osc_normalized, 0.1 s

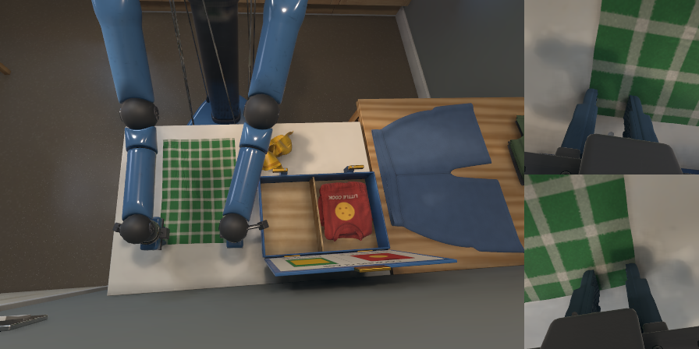R 654 -201 14, 0 0 -100, 100 -3 0, 30. L 662 47 14, 0 0 -100, -100 3 0, 30. Base. Camera 751 64 947, -31 9 -95, 6 100 7

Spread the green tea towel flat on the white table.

[0.000, 0.000, 0.000, 0.000, 0.000, 0.000, 0.53, 0.001, 0.000, -0.007, 0.000, 0.000, 0.000, 0.53, 0.000, 0.000, 0.000]
